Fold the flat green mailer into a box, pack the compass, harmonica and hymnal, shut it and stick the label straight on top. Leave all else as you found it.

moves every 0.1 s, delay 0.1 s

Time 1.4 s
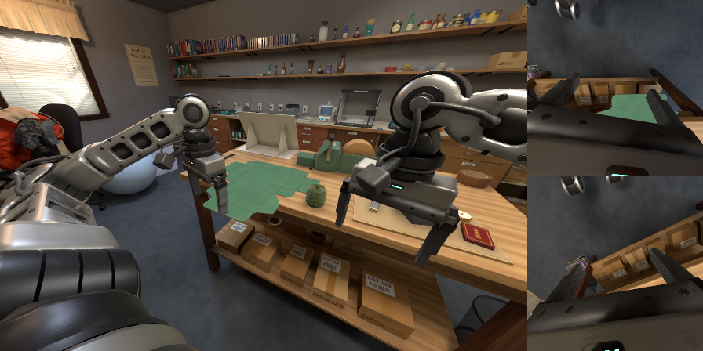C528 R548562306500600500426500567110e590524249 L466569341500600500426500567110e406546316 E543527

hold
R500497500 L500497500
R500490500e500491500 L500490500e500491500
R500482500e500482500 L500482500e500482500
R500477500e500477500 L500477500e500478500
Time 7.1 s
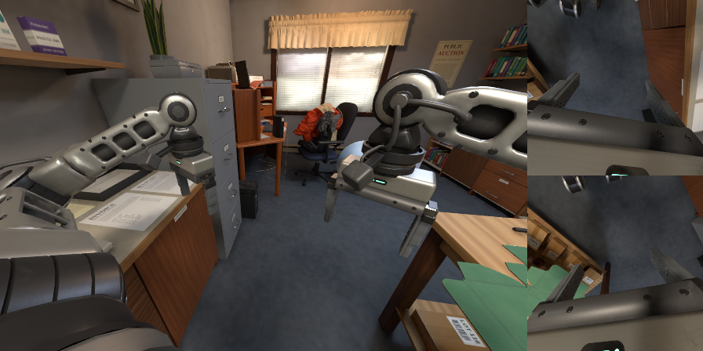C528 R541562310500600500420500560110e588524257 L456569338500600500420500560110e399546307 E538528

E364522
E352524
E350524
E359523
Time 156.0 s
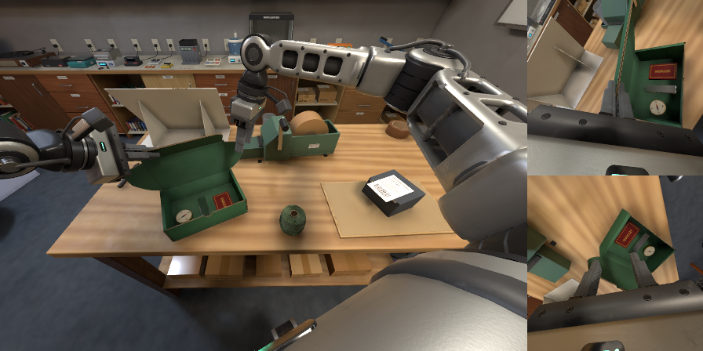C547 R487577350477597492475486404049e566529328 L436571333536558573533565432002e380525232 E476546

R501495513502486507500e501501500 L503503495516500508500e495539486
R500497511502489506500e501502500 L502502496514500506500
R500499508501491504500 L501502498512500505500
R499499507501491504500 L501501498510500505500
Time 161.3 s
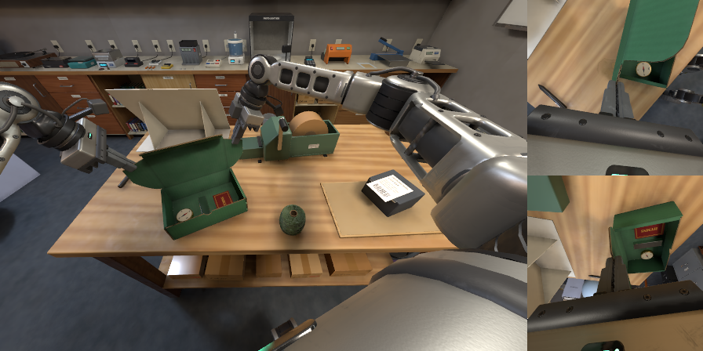C546 R477584365457590497537515408002e562538329 L414583334530590532548515414002e396563251 E476546

R497509490497533504500 L510509496501467495500
R497509489497535504500 L511509496501465495500e504521486
R495509490496535504500 L512508497500464494500e508519492
R495508490495535504500 L512508498500464494500e510516497
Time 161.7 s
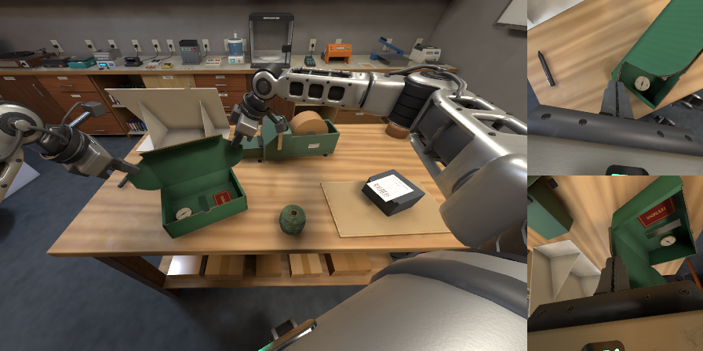C546 R477585361454587518488513402002e570537327 L417584331515587547584513448002e395570244 E476546

R494508490495535503500 L512508499500464494500e512514502
R493508491496535503500 L512507500500464494500e514511507
R492507492496536503500 L512507501500465494500e508500511
R492507494495536504500 L511507502500465494500e500487514
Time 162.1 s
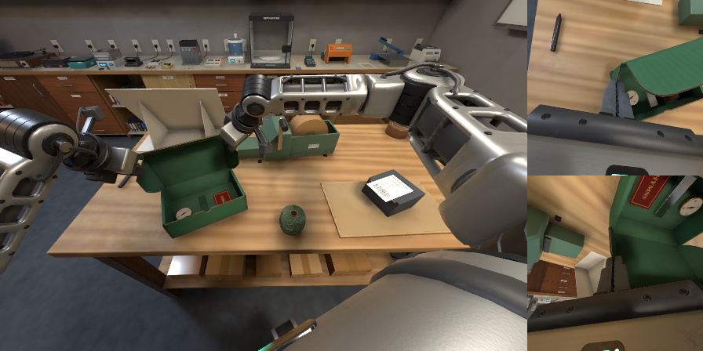C546 R476585357462585538438507422002e569535328 L421585330494585553600507501002e400576244 E476546

R493508492497535505500 L512507500502465495500e498484514
R495509488500534507500 L513509496506465496500e500487512
R502514481508525509500 L514513486513475500500e494493498
R511520473517511511500 L515519475520489506500e484497481
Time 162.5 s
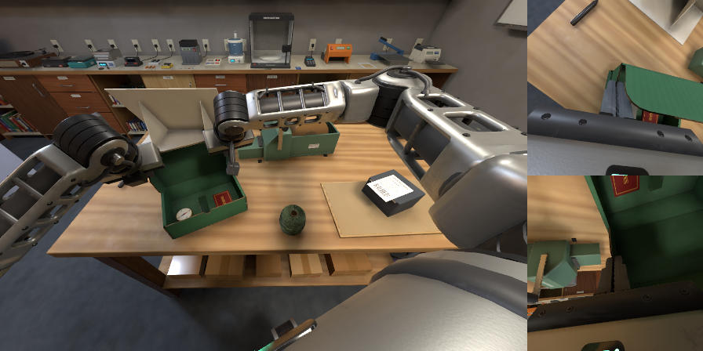C547 R474587351477577559406498466002e558538329 L427586328468577555585498553002e398569249 E476546

R513519474517501509500 L514517475518499508500e480489482
R509513483511497503500 L508512483510504506500e480473493
R506509491507495500500 L506508491505506505500e482457505
R505508493505494499500e507509498 L504507492503506504500e488447512
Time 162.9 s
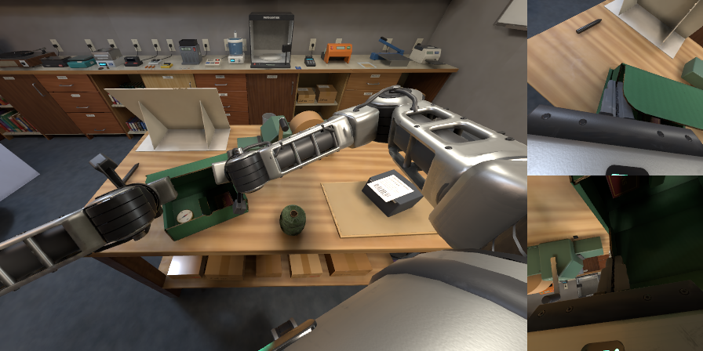C547 R478591343469561573407496464002e561544328 L431591320461560570586496551002e392564243 E476546

R505508492505494499500 L507507492503506504500e495440520
R504508492506495499500 L505507492503506504500e506432526
R503507492506494499500 L507508492502506504500e522429534
R503507492506494499500 L504508491502506505500e537430537
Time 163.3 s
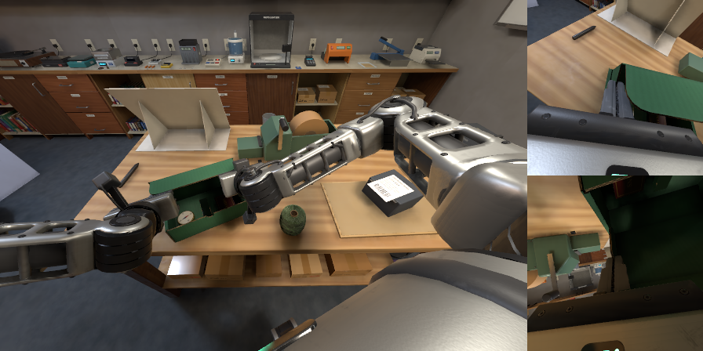C547 R480594340464552577410500457002e564547327 L433593316463552577590499544002e390539251 E476546

R502505493504495499500 L500505493501505504500e536447527
L497502497500502502500e518475511
hold
hold
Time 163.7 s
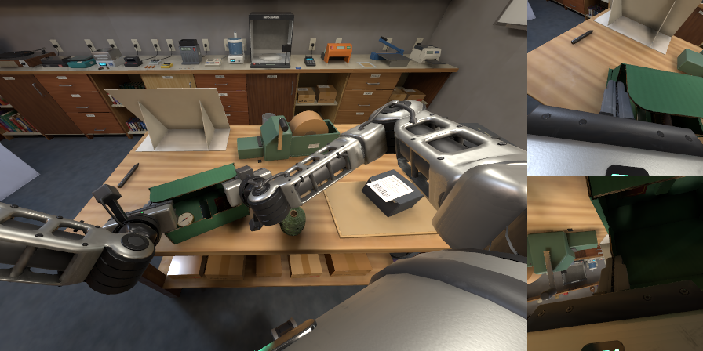C547 R481595338460548578412503453002e565549326 L432595314464548580592503540002e401518262 E476546

L500500500500500500500
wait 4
L500500500500500500516
hold
hold
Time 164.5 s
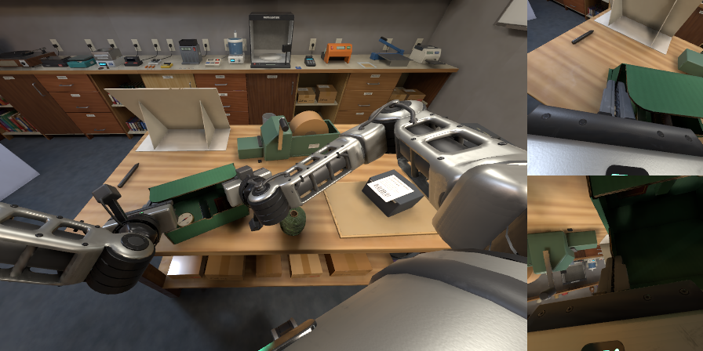C547 R481595338460548578412503453002e566549326 L432595314464548580592503540018e402518262 E476546

hold
L502497495500499500500
L508490483499496500500
L500486475499492500500e501497499
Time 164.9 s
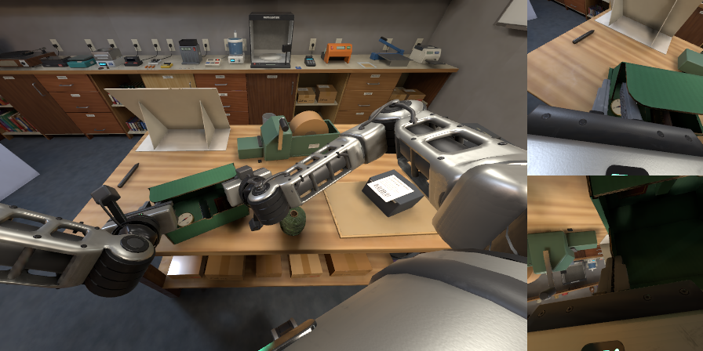C547 R481595338460548578412503453002e566549326 L433594312463548579591503541018e402518262 E476546

L473491477500486500500e490495489
L458491484495488501519
L466484493485502504500e470475455
L482476499477515505526e467476442
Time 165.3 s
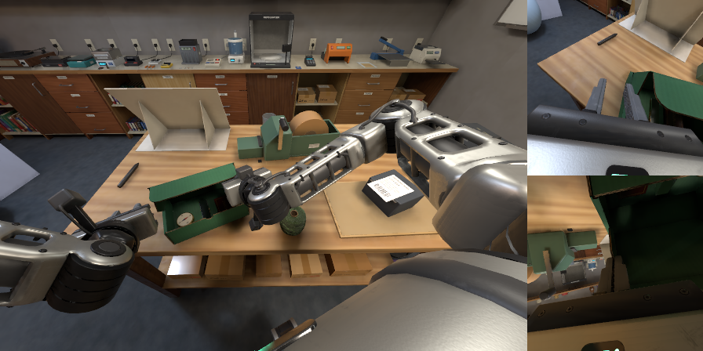C547 R481595338460548578412503453002e566549326 L423588303451553570584508553037e398514257 E476546

L494473504474522505500e477474446
L503474507473526505517
L509475510474528505500
L513478513475529505512e509478491
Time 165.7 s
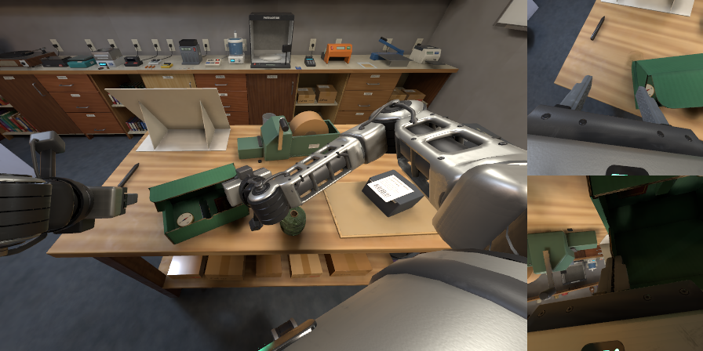C547 R481595338460548578412503453002e566549327 L421577305469575558595528515073e389502236 E476546

L518483516477530506500e504498507
L523489519478532506506e507505521
L527494522479533506500
L530496526481534506506
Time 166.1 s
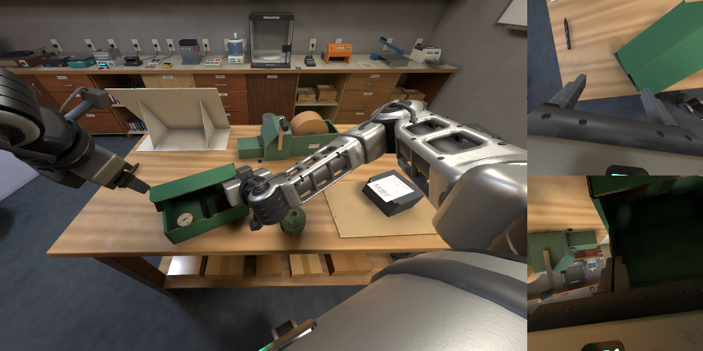C547 R481595338460548578412503453002e566549327 L430570313485590540586532461091e392497238 E476546

L532498527482534506500
L534500526484532505503
L539504526487527504500
L541510523491519504500
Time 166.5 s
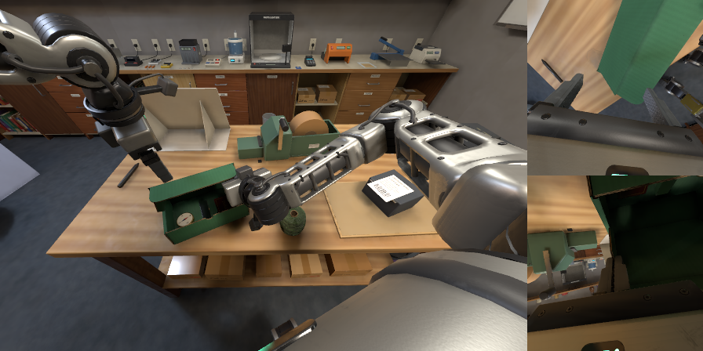C547 R481595338460548578412503453002e566549326 L444569325493598520554521419100e404500255 E476546

L540517519496509502500
L532521513
L517521504
L505516499501500500500
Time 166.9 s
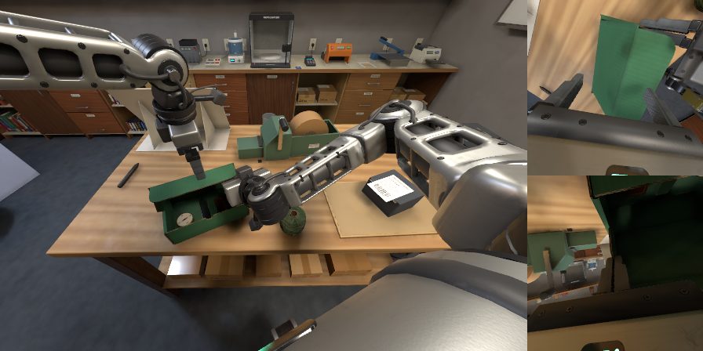C547 R481595338460548578412503453002e565549326 L460577332492599515543517411100e418506269 E476546

L500508499
hold
hold
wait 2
R500502501500500500516
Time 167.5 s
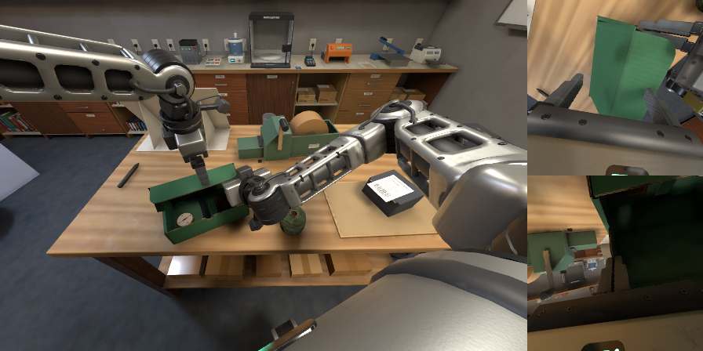C547 R481595338460548578412503453002e566549326 L460580332492598516543517411100e419507270 E476546

hold
hold
hold
R503495494
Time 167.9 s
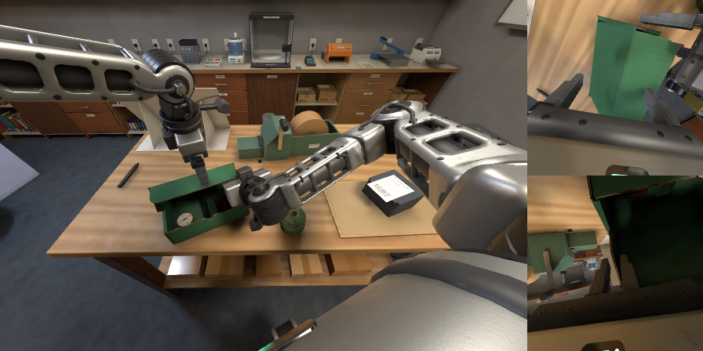C547 R481596338460548578412503453018e566549326 L460580332492598516543517411100e419507270 E476546

R509488482
R519486484
R532491504e536486492
R536495522500496496497
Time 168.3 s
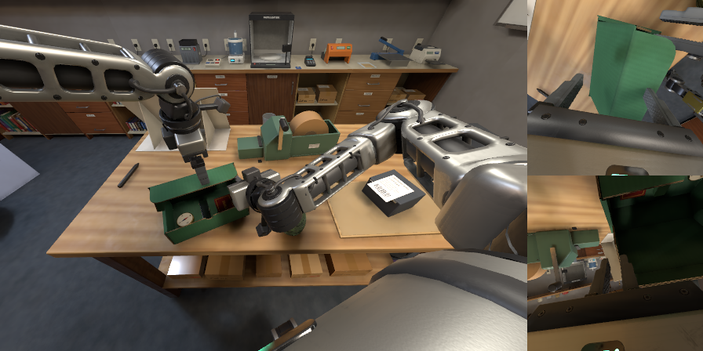C547 R487591334460548578412503452018e569548326 L460580332493598516543517412100e419507270 E476546

R528493526501488489500
R514490523502480483497
R501489519502474480500
R493489515502472478497 L501503498499500499495
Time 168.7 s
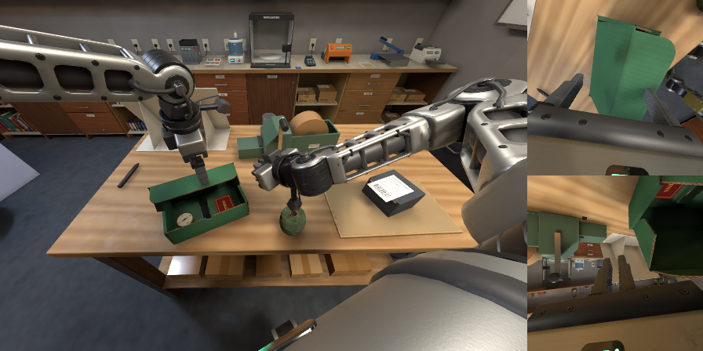C547 R497588344453555569427520435012e589537319 L460580332492598516543517411100e419507270 E476546

R491489514503471476500e499466499 L502509495496500498500
R491489513503470476500 L503514492494500497494
R491489513503471477500 L504516490493500497500
R491490513503471478492 L504515491493500497492
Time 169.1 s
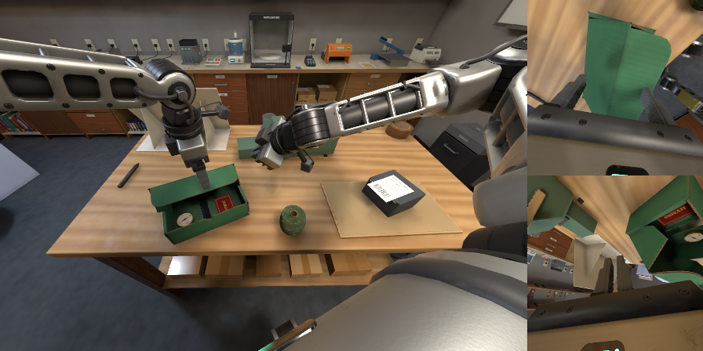C547 R493583350449570550472541413008e590523317 L461584329496599509544510411090e418510271 E476546

R490492513504469480500 L504515492492500497500
R488495512505468483500 L504515492491500496494
R486498511505468486500e482495507 L504515493491500495500
R484500510505467489500e485514511 L503514494490500495497
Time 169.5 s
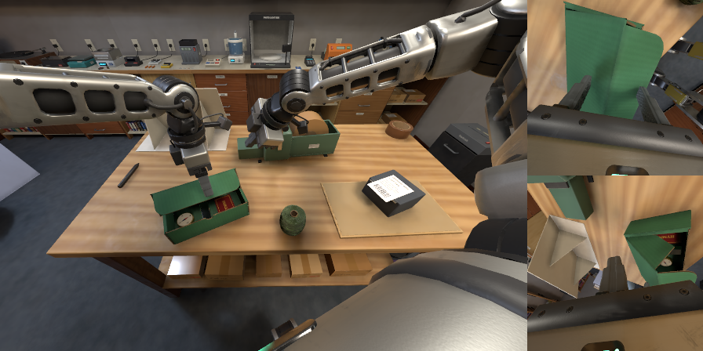C547 R488580356451581532525548416000e581511319 L463590325502600497544496410076e418515273 E476546

R482503509506464493500 L502513496489500495500
R481505508506463496500 L501511498490500495500
R479506508505463498500 L501508499494500497500
R478507508505462499500
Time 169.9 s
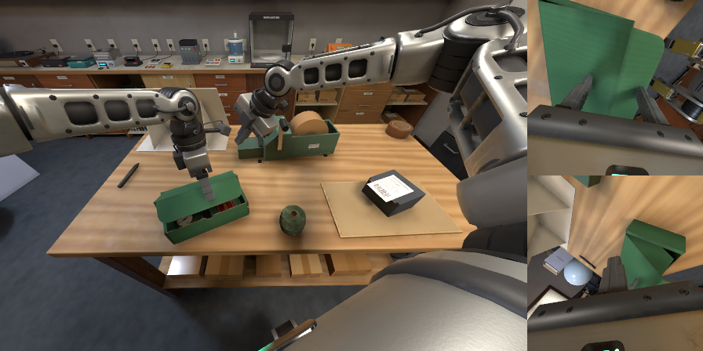C547 R480581360447584511568550446000e574518324 L464595324509598482543480412073e420523275 E476546

R478508507505462499500
R479509507505463500500e459519510
R478510507505463500500
R477515505506464501500
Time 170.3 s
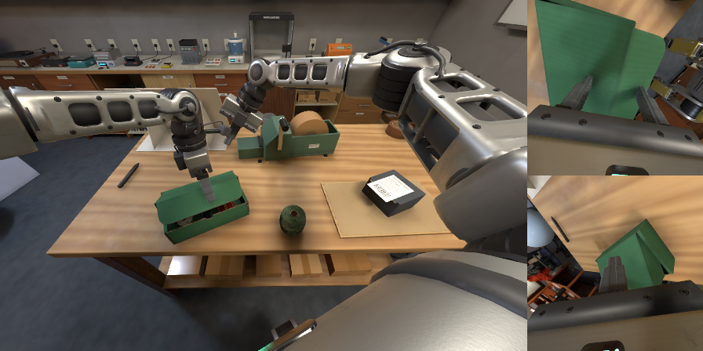C547 R471585363449585487586551494000e560528329 L464595324509598481543479412073e421524276 E476546

R475526499504469502500
R474535494502477502500
R475540489501488503500
R478542485499496503500
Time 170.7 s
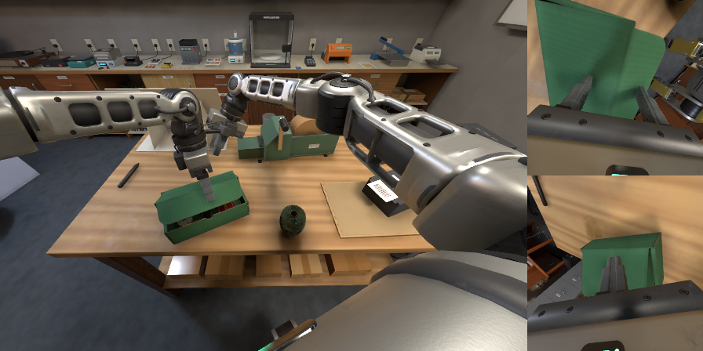C547 R459597361455584470579553531000e536539328 L464595324509598481543479412073e421524276 E476546

R481542484499500503500e486522493
R483538485499501503500
R489529487
R494520489 L499502500502500501494
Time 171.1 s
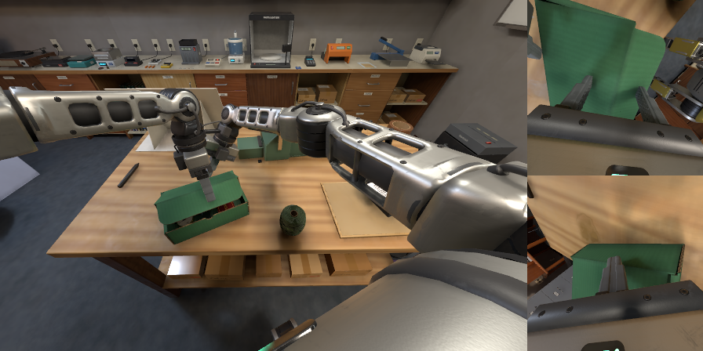C547 R451613355452581468576557531000e528549324 L464595324509598481543479412073e421524276 E476546

R497517491 L499506501508500504500e497490497
L498510502514500507492
L499510501517500508500
L499510501517500508492
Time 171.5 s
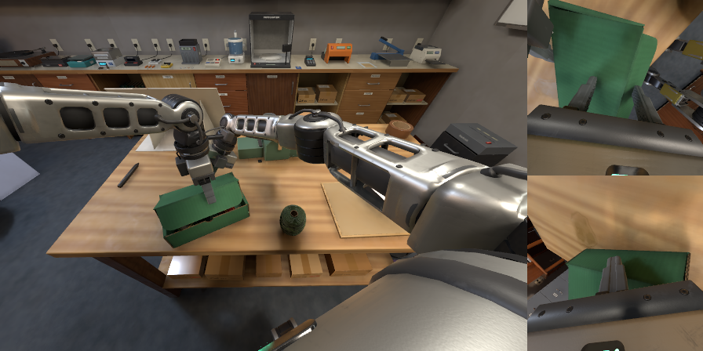C547 R450618352452581468576557531000e527552323 L464598323502600494544494410060e419520275 E476546

L498511502517500508500
L498512503516500508500
L498512501515500507500
L499512500514500506500
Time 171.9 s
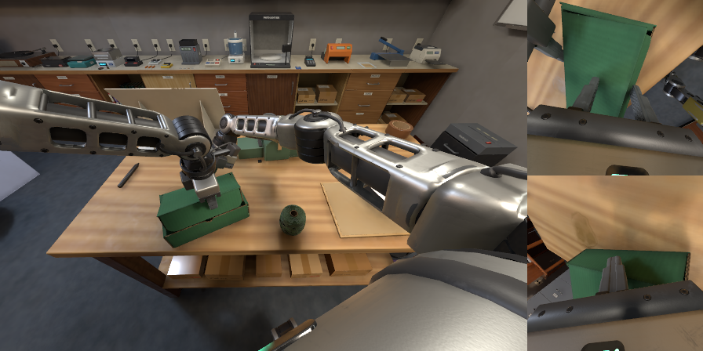C547 R450617352452581468576557531000e528552323 L464603323490598520543522412053e421513274 E476546

L500513499512500505500
L500513499509500504500
L500513499504501502500
L500511499501501501500
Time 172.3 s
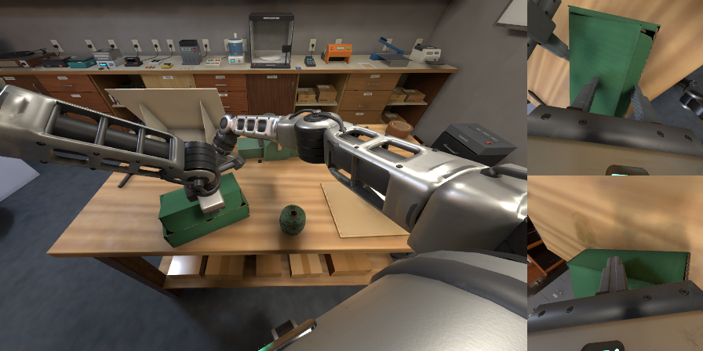C546 R450617352452582468576557531000e528552323 L464605323484593533541537417055e424511274 E476546

hold
hold
L499506501499500500490
L498501503500500500500
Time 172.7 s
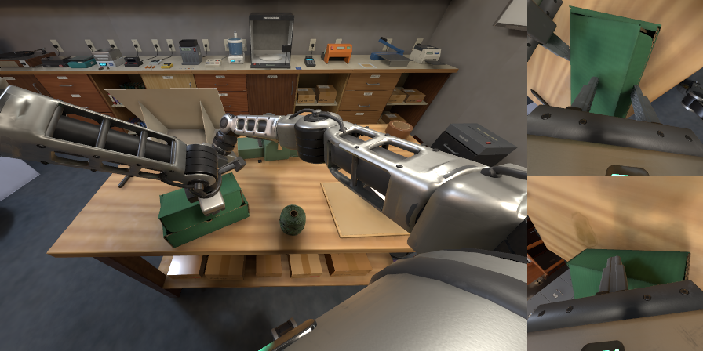C546 R450617352452582468576557531000e528552323 L465605323484593534541538417054e424511275 E476546

L497496504501499501494
L497491506502499501500e503491498
L498493504e502492498
Le500499500
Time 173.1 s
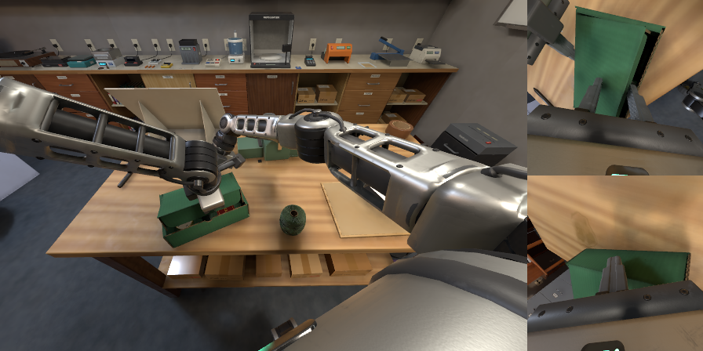C547 R450617352452582468576557531000e528552323 L464603323483592535542539418042e425509274 E476546

hold
hold
R500500500500500500500 L500500500500500500500
hold
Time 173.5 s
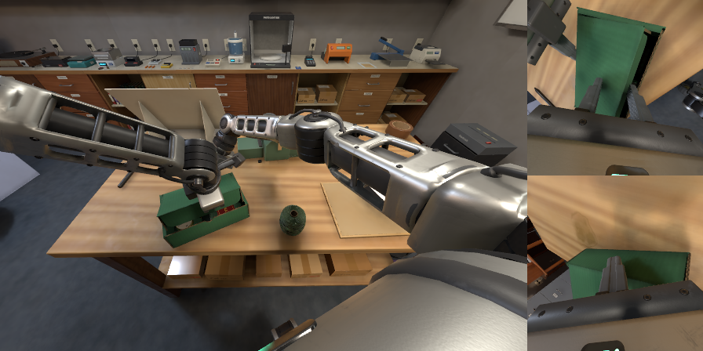C547 R450618352452582468576557531000e528552323 L464603323483592534542538418042e425509274 E476546

L499500501500500500503
hold
hold
L498504502504500502500
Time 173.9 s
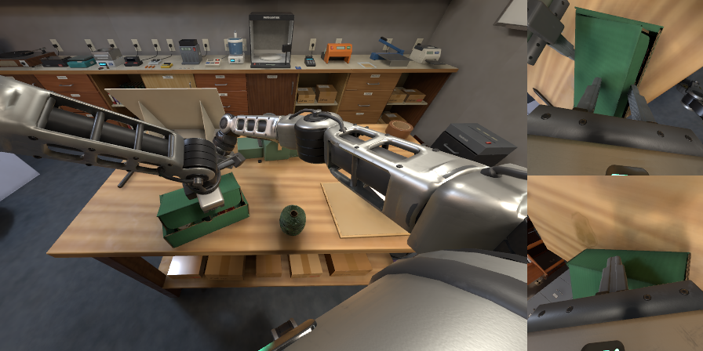C547 R450618352452582468576557531000e528552323 L464603323483593533542537417045e424509274 E476546

L498508502507499504500
L499509502507499504500
L499509502507500503500
L499509500506500503500
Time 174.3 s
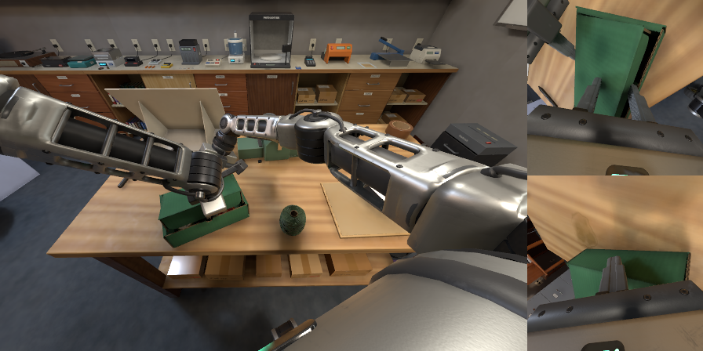C547 R450618352452582468576557531000e528552323 L464605323479589540540545421045e427510275 E476546

L499508500505500503497
L499505500503500502508
hold
hold
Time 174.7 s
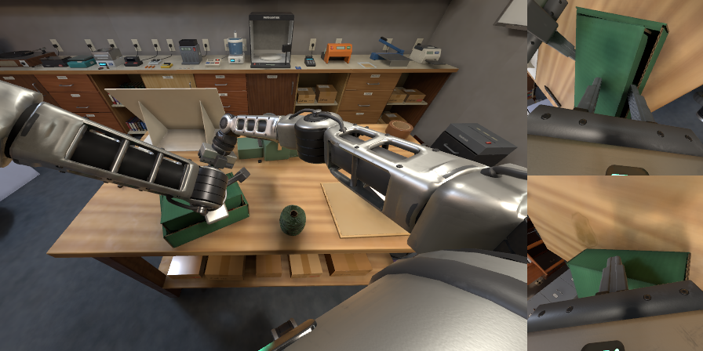C547 R450618352452582468576557531000e528552323 L464608323477586546539551423045e429511276 E476546

hold
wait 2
L502505494489499495500
L505508489478499489526
L506511488477500488500
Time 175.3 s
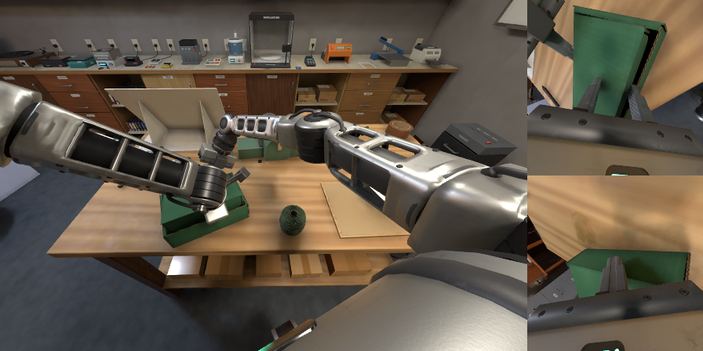C547 R450618352452581468576557531000e528552323 L465608322479589540540545421045e428512276 E476546

L504511492481501490523
L503511494486500493500
L501510497491500495500
L501510498494500497500
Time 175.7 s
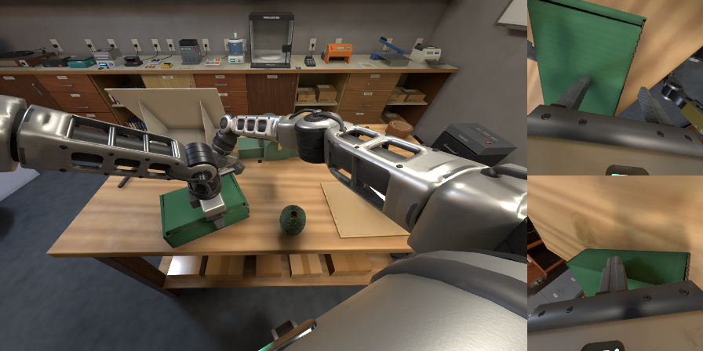C547 R450618352452582468576557531000e528552323 L467613318493599513545515412080e422519275 E476546

L500508499496500499500
L500505500
L500504499499500500503
L500504499499500499503
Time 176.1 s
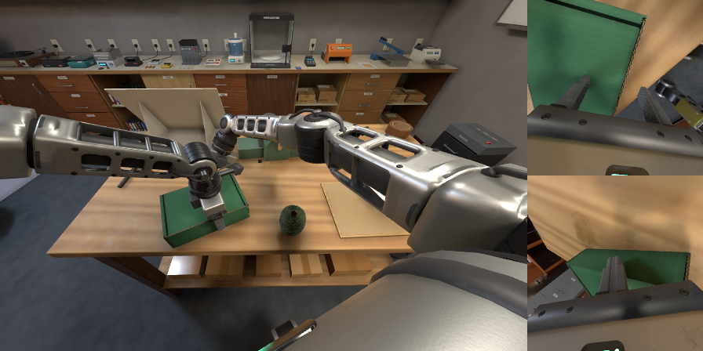C547 R450618352452582468576557531000e528552323 L467615318496600508545509411080e421522276 E476546

hold
hold
hold
R507483508 L498482500
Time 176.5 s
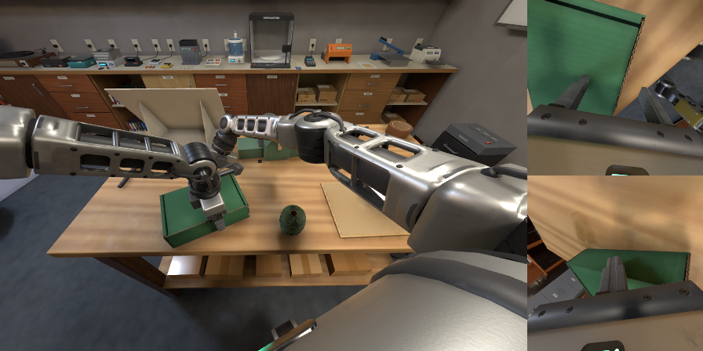C547 R450618352452582468576557531000e528552323 L467615318496600508545509411083e421522276 E476546

R514466515499499500510 L494461500499500500487
R519457516500498499506 L481455499499500500500e483471484
R521459513501498498500 L468463496498500499487
R526463509504499496509 L458470497498500499500
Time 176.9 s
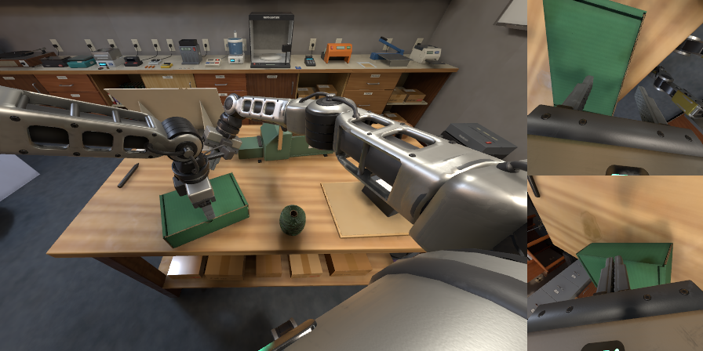C547 R456603357453582467576556532002e532546326 L461600317496600507545507411058e417514272 E476546

R532466505507499494518e537469509 L454475497498500499487
R536467503508499492500e537467505 L454476495498500499500e483494486
R536468501508500492510e534469502 L454476495497500499486e475493474
R536470500508499492500 L453476495e475497473
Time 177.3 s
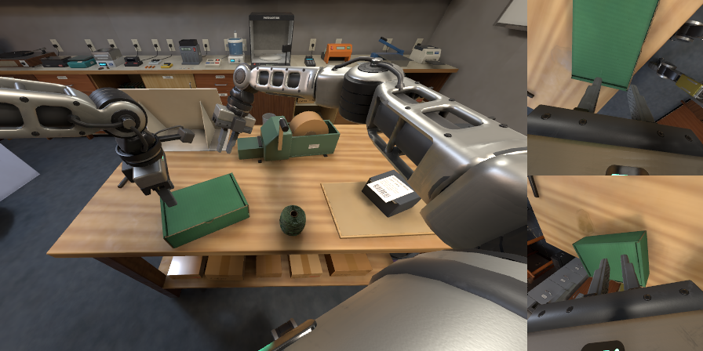C547 R470588360462589476581545538030e547534329 L442589315498600503545504411031e404508261 E476546

R533471501508499492500 L456478496498500499500
R521482501 L474486498
R507494500501500498500 L492495500
hold
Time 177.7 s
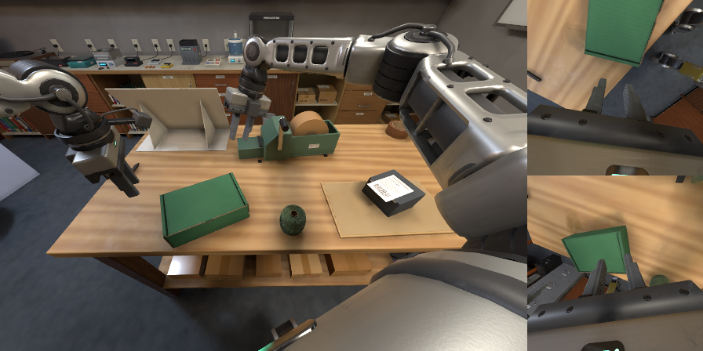C547 R482578360469594484584534542030e558524329 L427581313500600501545501411030e395507251 E476546

hold
R500500500
hold
L500501500 B500500496
B500500485
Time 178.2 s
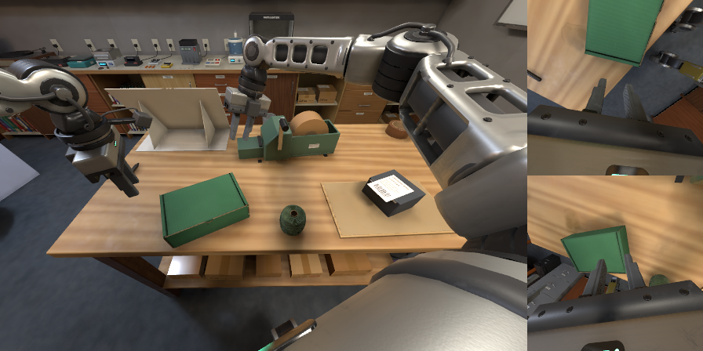C547 R482578360470594484584534542030e558524328 L427581313500600501545501411030e396507251 E476546

B500500470
R502500501 L502500501 B500500455
B500500444
B500500436
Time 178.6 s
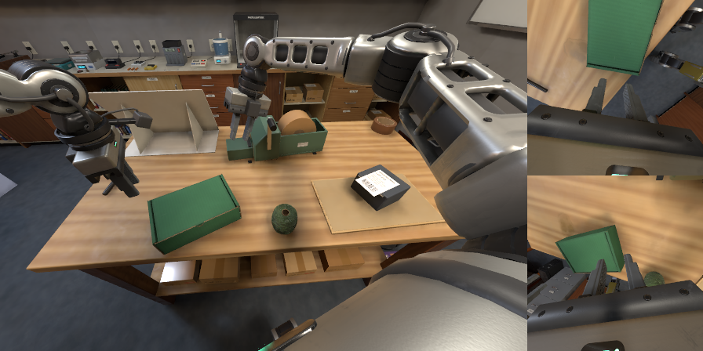C547 R482578360470594484584534542030e558524328 L427581314500600501545501411030e396507251 E476546

B500500431
B500500431
B500500435
B500500443
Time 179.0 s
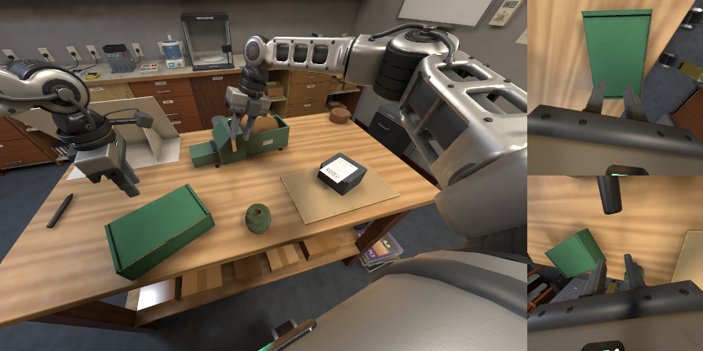C547 R482578360470594484584534542030e558524328 L427581314500600501545501411030e396507251 E476546

B500500455
B500500469
B500500484
R498500499 L499500499
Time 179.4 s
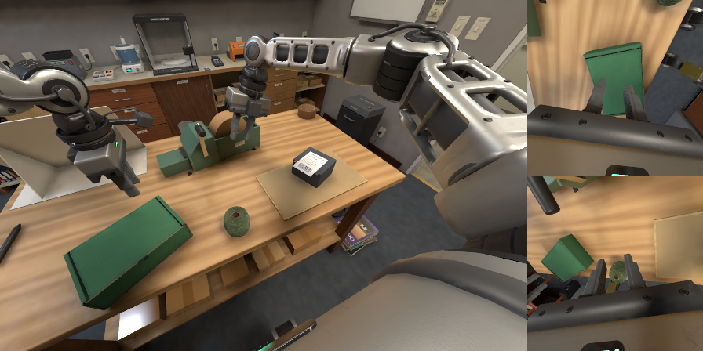C547 R482578360470594484584534542030e558524328 L427581314499600501545501411030e396507251 E476546

hold
hold
L500500500
hold
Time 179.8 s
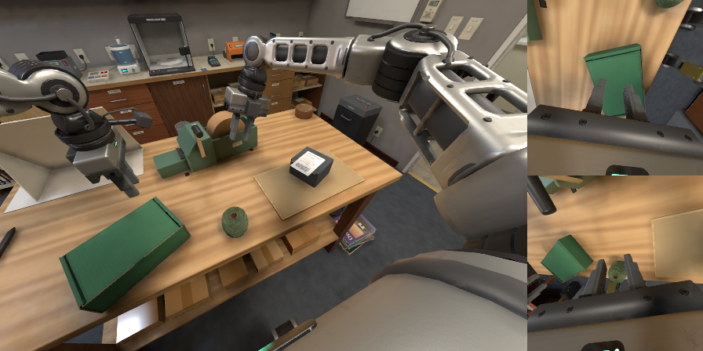C547 R482578360470594484584534542030e558524328 L427581313500600501545501411030e396507251 E476546

hold
hold
R500503500 L500503500
R500510500e500509500 L500510500e500509500
R500518500e500518500 L500518500e500518500
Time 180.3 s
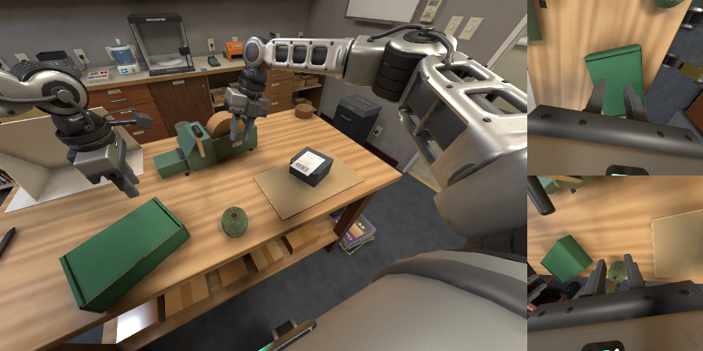C547 R482579360470594484584534542030e558524328 L427582313500600501545501411030e395507251 E476546

R500523500e500523500 L500523500e500523500
R500524500e500523500 L500524500e500523501
R500524500e500522500 L500523500e500522501
R500519500e500520500 L500518500e500519500
